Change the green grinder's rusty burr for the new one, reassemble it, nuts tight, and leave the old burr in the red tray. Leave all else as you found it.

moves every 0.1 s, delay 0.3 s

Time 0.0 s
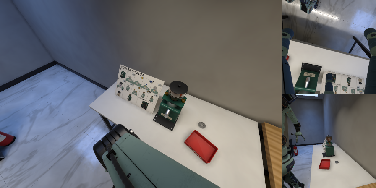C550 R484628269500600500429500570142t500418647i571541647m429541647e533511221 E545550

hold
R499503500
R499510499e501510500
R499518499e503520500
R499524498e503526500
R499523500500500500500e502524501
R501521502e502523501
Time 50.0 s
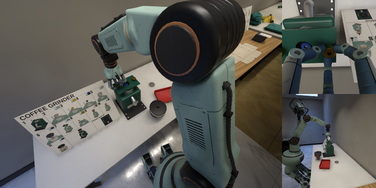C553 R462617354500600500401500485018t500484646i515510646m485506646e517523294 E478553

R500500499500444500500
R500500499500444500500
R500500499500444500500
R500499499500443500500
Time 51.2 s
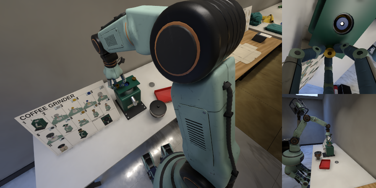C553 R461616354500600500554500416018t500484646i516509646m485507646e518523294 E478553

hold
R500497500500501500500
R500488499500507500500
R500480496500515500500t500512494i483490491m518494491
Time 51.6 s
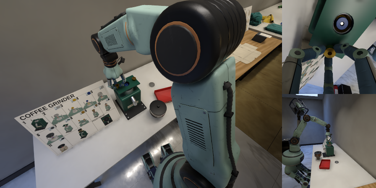C553 R461616354500600500554500416018t500484646i516510646m485507646e518523294 E478553

R499482479500527500500t500510496i486492493m515495493
R497489461500538500500
R496500451500544500500t500512494i482490490m517494491
R496509448500546500500t500513493i480489488m519492489
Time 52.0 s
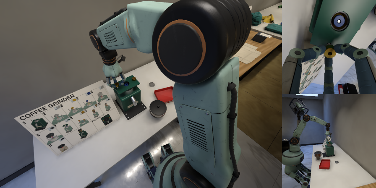C553 R461611353500600500544500410018t500485645i516510646m485507647e518522293 E478553

R496519450500546500500t500515492i478488487m521491488
R496525453500546501500
R496532457499546501500
R497537460499546501500t500514493i479489488
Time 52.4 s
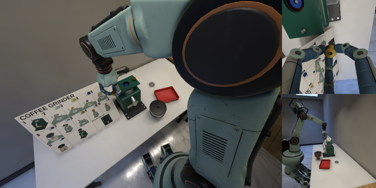C553 R460610334500600501484501401018t500485646i516510647m485508647e524516283 E478553

R497541465499546500500
R497542468499546500500
R497544468499546501500
R498545468500546501500
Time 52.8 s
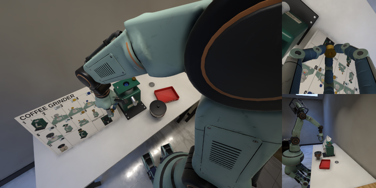C553 R459624314500600501425500434018t500485645i516511647m486508647e524515279 E478553

R498544469500546501500
R497543469500545501500
R497544468500546501500
R498544470499546501500
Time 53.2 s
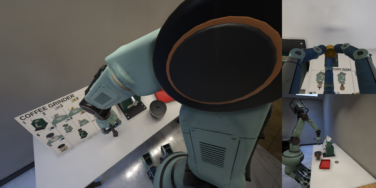C553 R458643300500600500400500497018t500485645i516511647m486508647e515518280 E478553

R499541477499541501500
R499537484500535500500
R499528491500523500500
R500517497499510501500
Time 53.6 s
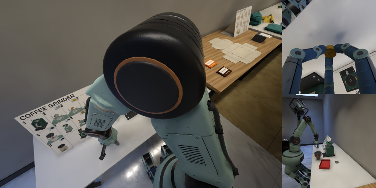C553 R457663287500600500420500560018t500485645i516511647m486508647e501525281 E478553

R501507500
Rt500509495i484493492m514495493
Rt500510495i482492491m516494492
Rt501512494i480490489m518493490
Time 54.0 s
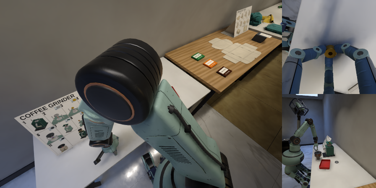C553 R457675282500600500446500584018t500485645i516511646m485508646e492532282 E478553

R500500500500500500500t501514493i477488487m521492489
Ri478489487
hold
hold
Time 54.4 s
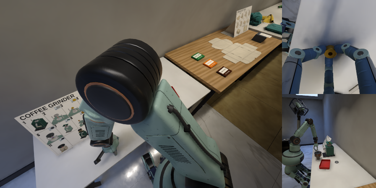C553 R457675282499600500446500584018t500485645i516511646m485508646e491532282 E478553

R500500500
hold
hold
hold
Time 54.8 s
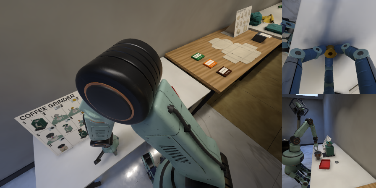C553 R457675282499600500446500584018t500485645i516511646m485508646e492532282 E478553

Rt501513493i479489488m520492489
R500501501500499500500t500506497i490495495m510496495
R500502501500498499500t500499500i500500501m500500501
R500502501t500498500i502501500m498501500
R500500501t500496500i503502500m496502500
R501491501500502500500t500493500i506503500m493505500
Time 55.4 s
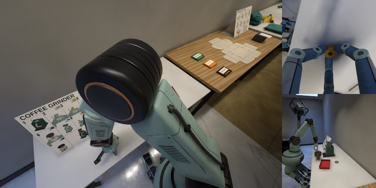C553 R457675282500600500446500584018t500485645i516512646m485508647e492532282 E478553

R501479502500507500500t500492501i507503500m493505500
R504467510500518500500i503500500m496503500
R507459520500529500500
R509457527500534500500
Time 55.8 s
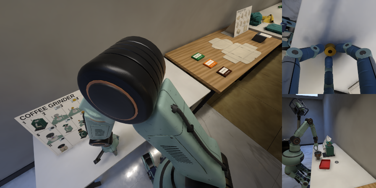C553 R457672283500600500447500585029t500479646i520514647m480511647e493531282 E478553

R511457532500535500500
R512458533500535499500
R511459533501535499500
R511458534501536500500
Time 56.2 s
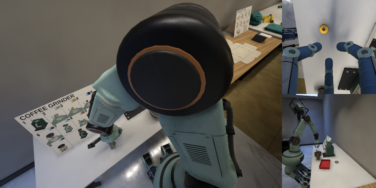C553 R460654292500600500488500599035t500475646i522513647m478513647e507522281 E478553

R511458534500536500500
R511458533500536499500
R511459533500535499500
R511460533501535499500
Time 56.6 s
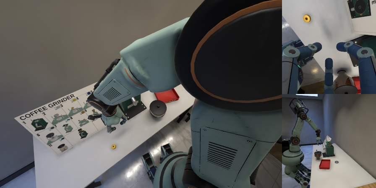C553 R465636306499600500540500592035t500475647i522513647m478513647e522515279 E478553

R511461534501535500500
R512462537501535500500
R514466540500536499500
R514472543500535499500
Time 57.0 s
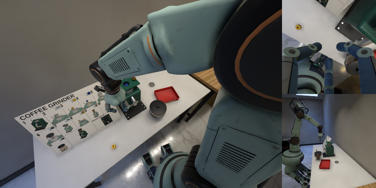C553 R469618321500600500581500558035t500475647i522513647m478513647e530512277 E478553

R515478547501536500500
R516485549501535500500
R517491550500535499500
R517500550500535499500
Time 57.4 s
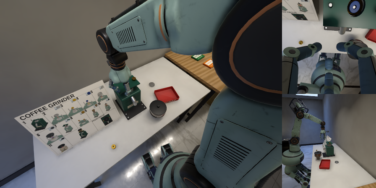C553 R475604339500600500600500508035t500475647i522513647m478513647e532513279 E478553

R516509547501535500500
R513525538501535500500
R508537525501532500500
R503537513501522499500
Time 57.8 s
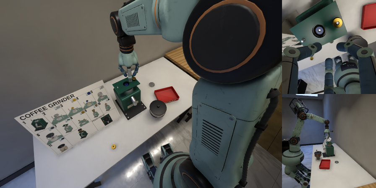C553 R482602361500600499590500456035t500475647i522513647m478513647e528517288 E478553

R501527503501510499500
R500514499501503500500
hold
R500500500
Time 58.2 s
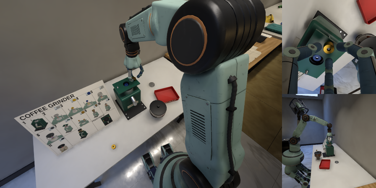C553 R485615370500600499566499425035t500475647i522513647m478513647e525523299 E478553

hold
Rt500505500i496497500m505498500
hold
Rt500505500i496497500m505497500
R499501501500498500500t500505500i496497500m505497500
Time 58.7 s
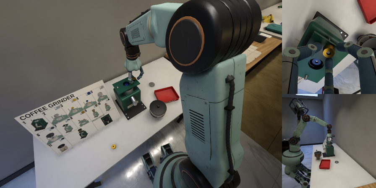C553 R485618370500600500565500424035t500475647i522513647m478513647e525523299 E478553

R499501501500497500500t500501500i496498500m504497500
R500500500500496500500t500499500i495498500m505497500
R500500500500492500500t500502499i498499499m502499499
R500501500500472500500t500508497i491495495m509495495
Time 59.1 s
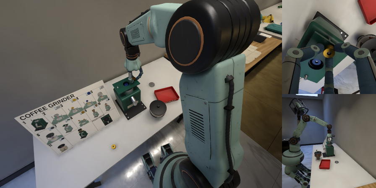C553 R485618370500600500566500425023t500481647i517510647m483510647e524523300 E478553

R500501500500452500500t500514494i484491490m516491490
R500500501500442500500t500516492i480488487m521489487
R500499501500441500500m521490488
R500499500500440500500i482487488m521491488
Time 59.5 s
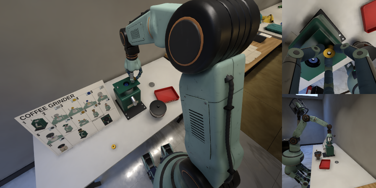C553 R485618370500600500586500448020t500482646i516510646m484508646e524523300 E478553

R500499500500440500500t500514493
R500499501500440500500m521492488
R500499501500441499500
R499499501500441499500
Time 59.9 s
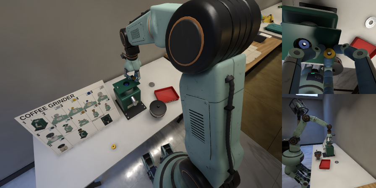C553 R485618370500600500594500534018t500483645i515510646m485507646e524523299 E478553

R499499500499440500500
R499499500499439500500
R499499500500441500500
R499499500500441500500
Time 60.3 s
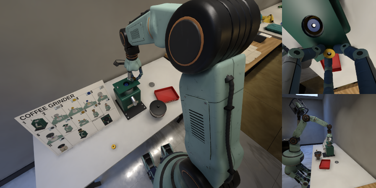C553 R485618370500600500533500595018t500483646i515510646m485507646e524523299 E478553

R499499500500440500500i482487489m522493488
R499499500499440500500
R499499500499441499500
R499499499500440499500
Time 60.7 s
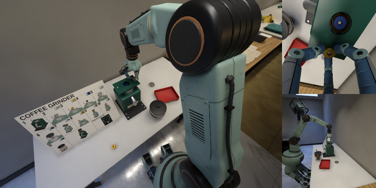C553 R485618370500600500446500584018t500483646i515510646m485507646e524523299 E478553

R499499499500440500500
R499499499499440500500
R500499499499441500500
R500499499500440500500
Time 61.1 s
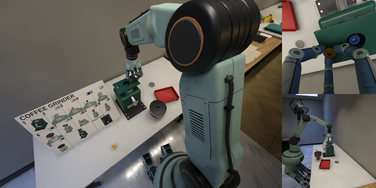C553 R485618371500600500401500511018t500483646i515509646m485508646e524523299 E478553

R500499499500440500500
R500499499500440499500
R500499499500441499500
R501499499500440500500
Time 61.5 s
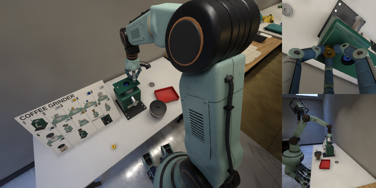C553 R485618371500600500430500429018t500483646i515509646m485508646e525523300 E478553

R501499499500444500500
R501499500500464500500m521494488
R501499500500488500500
hold
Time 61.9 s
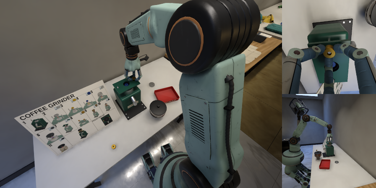C553 R485618370500600500510500401018t500483646i515509646m485508646e525523299 E478553

hold
R501499500500502500500t500508497i490494495m511496495
R501499500500503500500t500499500i499500500m500499500
R501499500500504500500t500498500i502501500m498501500
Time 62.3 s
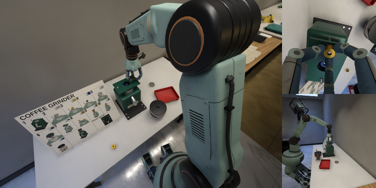C553 R485618370500600500531500405018t500483646i516509646m486508646e525523299 E478553

R501500500500509500500t500496500i503502500m497502500
R500500500500528500500t500495500i505503500m495504500
R500500500500548500500t500494500m494504500
R500500500500558500500t500496500m496502500
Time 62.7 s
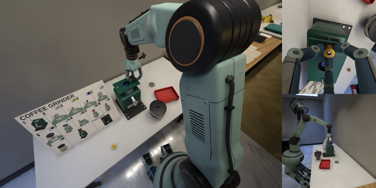C553 R485618370500600500526500403023t500481646i517510647m483509647e525523299 E478553

R500500500500560500500m498501500
R500500500500560500500
R500500500501559500500
R500500500501560500500
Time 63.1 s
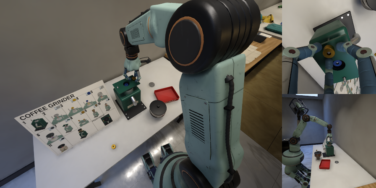C553 R485618370500600500456500410034t500475646i522512647m478512646e524523299 E478553

R500500500500560501500
R500500500500560501500
R500500500500560500500
R500500500500559500500
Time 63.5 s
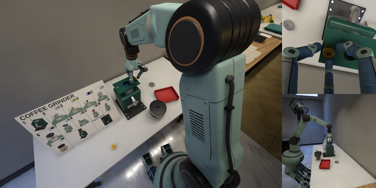C553 R485618370500600500403500477034t500475646i522513647m478512646e524523299 E478553

R500500500500560500500
R500500500501560500500
R500500500501560500500
R500500500500560501500
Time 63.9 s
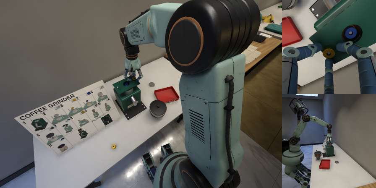C553 R485618370500600500421500562034t500475646i522513647m478512646e524523300 E478553

R500500500500560501500
R500500500500559500500
R500500500501559500500
R500500500501560500500
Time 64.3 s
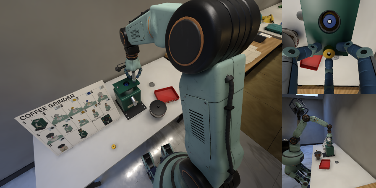C553 R485618370500600500500500600034t500475646i522513647m478512646e524523300 E478553

R500500500500559500500
R500500500500559501500
R500500500501560501500
R500500500501560500500
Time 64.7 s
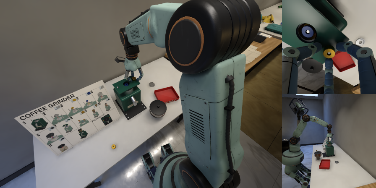C553 R485618370500600500578500563034t500475646i522513647m478512646e524523299 E478553

R500500500500560500500
R500500500500561500500
R500500500500556500500
R500500500500534500500
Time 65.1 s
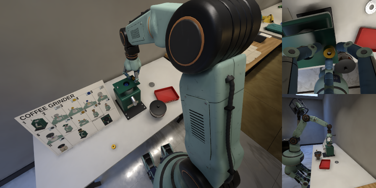C553 R485618371500600500598500479034t500475646i522513647m478512646e524523299 E478553

R500500500500512500500
hold
hold
R500500500500499500500t500504501i495497500m504498500
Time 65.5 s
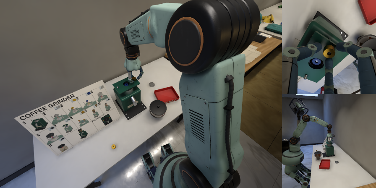C553 R485618370500600500565500424034t500475646i522513647m478512646e524523300 E478553

R500500500500498500500
R500500500500496500500t500504500m504498500
R500500500500491500500t500506500i495497500m504498500
R500500500500472500500t500506500i495497500m504498500
R500500500500452500500i499500500m504498500
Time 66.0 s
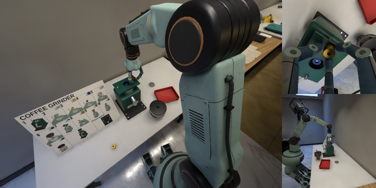C553 R485618370500600500566500425029t500477647i519511647m481511647e524523300 E478553

R500500500500442500500t500502499i497499499m501499500
R500500500500440500500t500507496i490493494m509496495
R501500500500439500500t500513493i483488489m517492490
R500499500500441500500t500516491i479485486m522490487
